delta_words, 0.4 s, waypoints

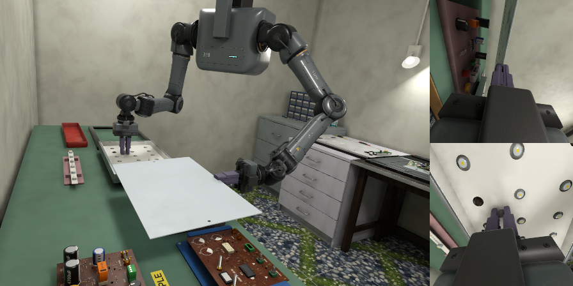R -347 367 1162, 0 100 0, 88 0 47, 12. L 46 312 807, -88 0 -47, 0 -100 0, 1. Base. Camera 414, 3 24 97, 99 -11 0

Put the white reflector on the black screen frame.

R up 9 near 1 tipaway 0 close 12 L up 1 tipleft 1 close 1 B500500500
